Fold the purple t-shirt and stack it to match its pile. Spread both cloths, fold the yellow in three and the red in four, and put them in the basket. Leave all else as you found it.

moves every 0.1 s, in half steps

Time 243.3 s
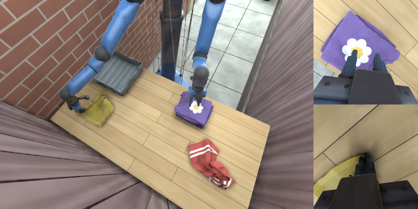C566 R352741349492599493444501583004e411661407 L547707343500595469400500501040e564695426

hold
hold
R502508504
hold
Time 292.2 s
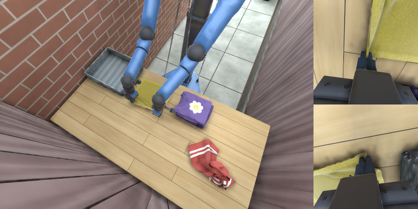C566 R444738366496600492414500550004e476658441 L492738339501600501550499586003e544648391

R490490485 L499494498
R491500487502502499500 L499498498498500501500
R493510488504502498500 L498504496
R493514488504500498500 L498506496498500501500
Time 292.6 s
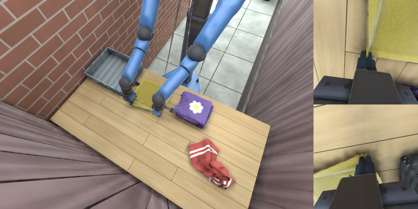C566 R441738363497600494414500551004e473652436 L492738339500600500550500587003e544648392

R493512488504500498500 L498506496
R496506493 L499504498
hold
hold
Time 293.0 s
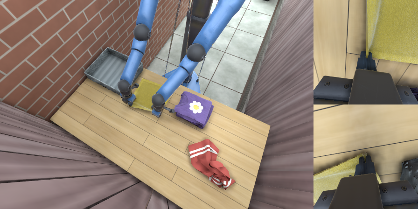C566 R441740361498600495414500551004e470646430 L491739338499600499550501587003e543647391

hold
hold
hold
hold
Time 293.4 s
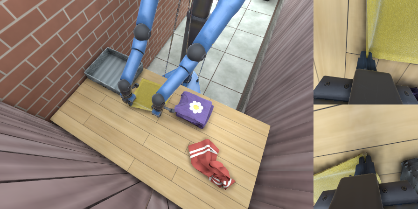C566 R441739361498600495414500551004e470646430 L492739338499600499550501587003e543647391

R498500501500500500540 L500498500498502501540
R498498501500500500540 L500498500498500501540
R501496502501500502540 L500498500500500500540
R500496500501502502540 L500498500502500499540
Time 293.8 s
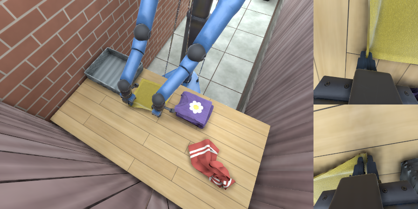C566 R440739361498600495414500550010e470647430 L491739338499600498550502586003e544648391

R500498500500502500527 L500498500500500500540
R500496500 L499498498500500500529
R500490500 L495496491496500502500
R499482503 L491490482491500505500
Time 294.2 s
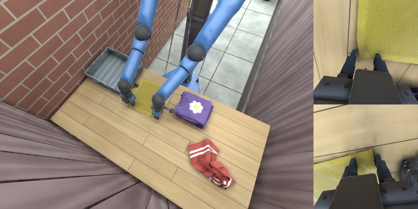C566 R440738361497600496414500551045e471647431 L491738337498600497550503586043e543647391

R499478503 L491490482489500506500
R499476503 L491486482491500505500
R500472504498500501500 L493478488495500503500
R501468506 L498472492496498502500
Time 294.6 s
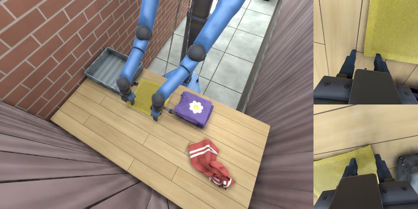C566 R440733362497600495414500551045e472652435 L489735333495599491550510586045e545649392

R505466509498500501500 L502468495498496501500
R504466507 L502466495498496501500
R504466507496500502500 L503466496
R504468507 L503470496498498501500
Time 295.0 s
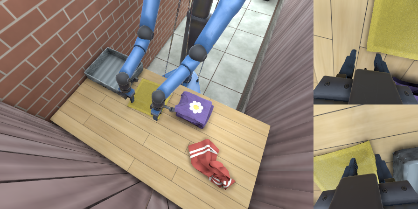C566 R441725363496600493414500551045e475656440 L489728332494599490548512587045e547652394

R503482505 L501480497
hold
hold
hold
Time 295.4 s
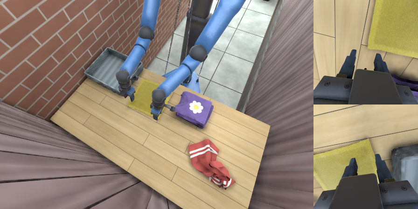C566 R441723364496600493414500551045e475658441 L489725332494599489547512587045e548653395

hold
R500498500
hold
R500498500
hold
R500498500
hold
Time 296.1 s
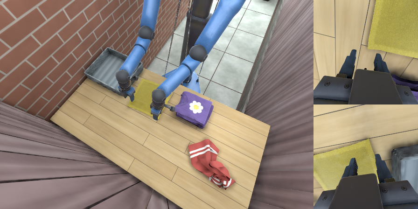C566 R441723364496600493414500551045e475657441 L489725332494599489547512587045e548653395

hold
R511484503498498501495 L507480501501486502495
R522468506496496502500 L515460503500474504500
R525462509496496505500 L518454504499470507500
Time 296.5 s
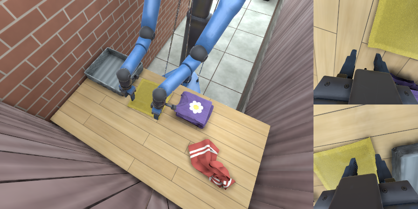C566 R443719364495600491413500550045e477659443 L491721332494599489538513591040e550655396

R525464509 L519454506501470506500
R526464506496498502500 L518454504500470504500
R525464505496498502500 L517456502500470504500
R524466507496498502500 L517456502500472504500
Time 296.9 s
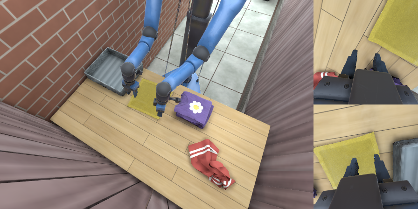C566 R449711366493599488412500548040e480663447 L495711333492599487516514598040e554659399

R524464507496498502500 L517456502500472504500
R524464507496496502500 L518454504500470504500
R527466508496496502500 L521456505500470504500
R537472510495494503500 L531468503501468506500
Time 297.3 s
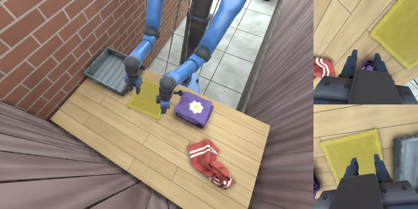C566 R454703367492599485411499546040e483665450 L499701333491598485493514599040e556661400

R550480512495490503500 L542480502500466509500
R556484511494490501500 L548488501500466509500
R557484513494490501500 L550488500500466509500
R555484514494488501500 L551486502500466509500
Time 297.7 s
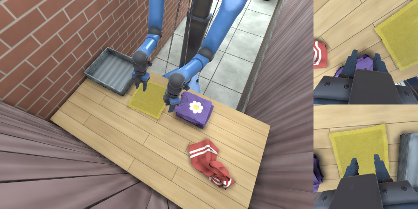C566 R466699370491598480408500539040e488668455 L509697334489598483467513593040e563665403

R555484514494488501500 L549486503500466509500
R555484514494488501500 L548488501500466509500
R555484514494490501500 L548488501500466509500
R555484514495490503500 L549488503500466509500
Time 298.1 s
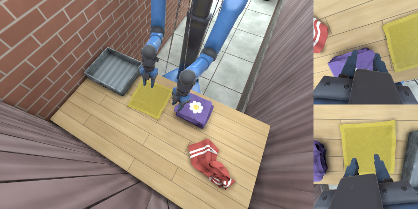C566 R477696372492596475405500532040e493671461 L518695334487597480445510583040e569668407

R557484513495488503500 L549486503500464509500
R557484513496488500500 L548486501503466510500
R557484513494490501500 L548488501503466510500
R555484514494490501500 L548488501500466509500
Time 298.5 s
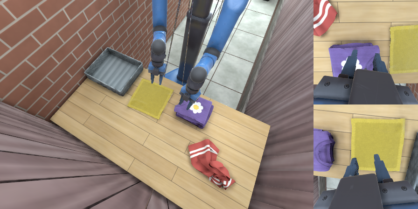C566 R489693375493595470403500524040e496672465 L529692334485596477425504566040e575671410

R551484511494490501500 L547488502499468507500
R531490506496492500500 L530492502500480504500
R511498503
hold
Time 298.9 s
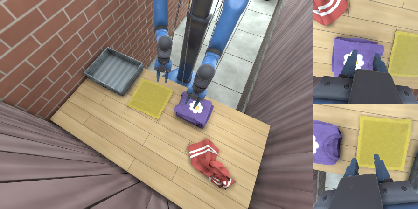C566 R498690377494594466402500518040e498673467 L537690335485595475414500550040e577672412

hold
R497500499
hold
B501502500
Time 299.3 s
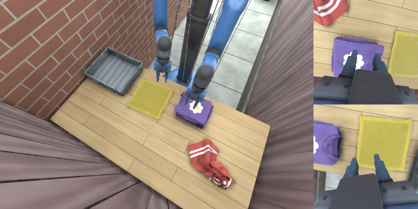C566 R498690377494594466402500518040e498673467 L537690334485596475414500551040e577672412

B503509500
B505519500
B508530499
B511539499
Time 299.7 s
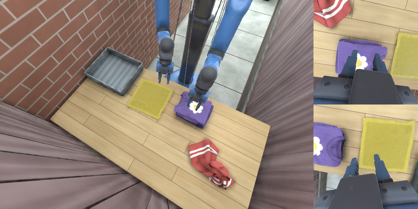C566 R502690372494594466402501518040e503673462 L541690330485596474414501551040e583672407

B513547500
B514553500
B516557499
B517561499
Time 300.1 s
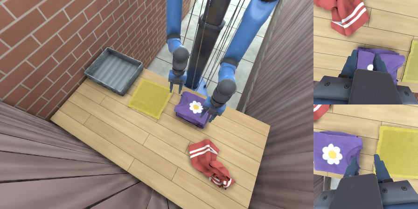C566 R520690354494594466402500518040e520673445 L559690312485596475414500551040e599672390

B517563499
B517563499
B518562499
B517560499
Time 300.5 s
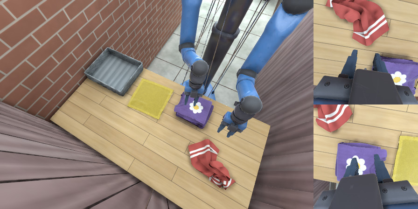C566 R540690334494594466402500518040e540673424 L579690291485596475414500551040e619672369

B515556499
B513550500
B512543500
B510534499
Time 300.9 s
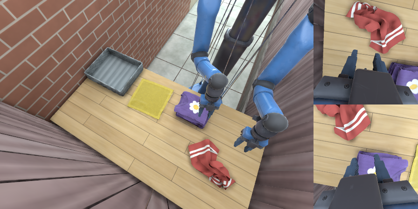C566 R556690317493594466402500518040e557673407 L595690274485596475414500551040e635672352

B507525499
B504516500
hold
hold
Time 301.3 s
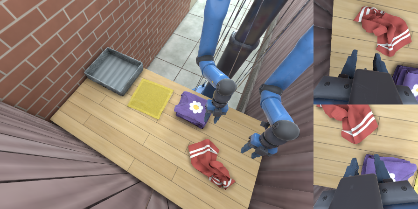C566 R562690311493594466402500519040e562673402 L601690268485596475414500552040e641672346

hold
hold
hold
hold
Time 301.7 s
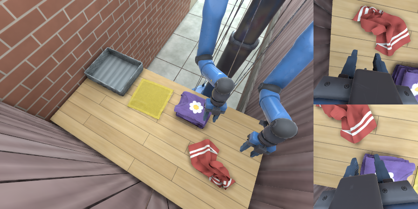C566 R560690312494594466402500519040e562673402 L599690269485596475414500552040e641672347

R510504485504502500500 L503504485503486501500 B500500500
R516508475506502499500 L503506471505470502500
R517508473506504499500 L501506468506466503500
R517508473508504498500 L499506469506466503500
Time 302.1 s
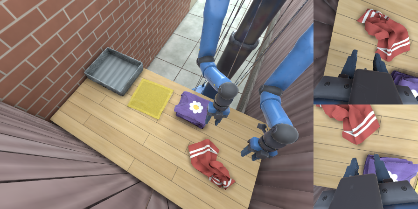C566 R563692307494595470402500521040e563671397 L600691264488596476407497536040e639670343

R522508472508502498500 L501508468508466502500
R522508472508502498500 L503508469508466502500
R521508471508504498500 L505506468505466502500
R519508472506504499500 L503506469505466502500
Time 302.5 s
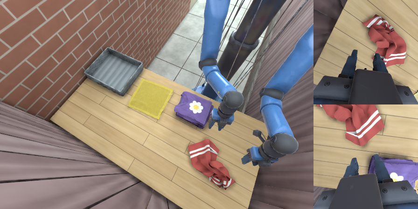C566 R567693302494597475403500522040e564668389 L600693258492597478401495513040e636667336

R520508473506504499500 L502508470506466503500
R520508473508504498500 L501506468506466503500
R519508472508502498500 L501506468505466502500
R519510472506502499500 L500508470505466502500
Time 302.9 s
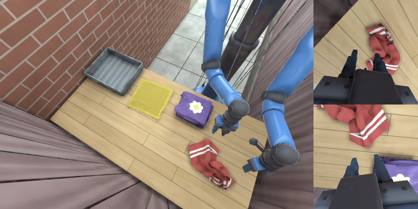C566 R571695296495598481403500525040e566663381 L601695251495598481401493487040e634663329

R518510474505504497500 L500510475505466502500
R516510475505504497500 L499510478505468502500
R515512478504504498500 L498512479505468502500
R515512478504504498500 L496512480504468503500
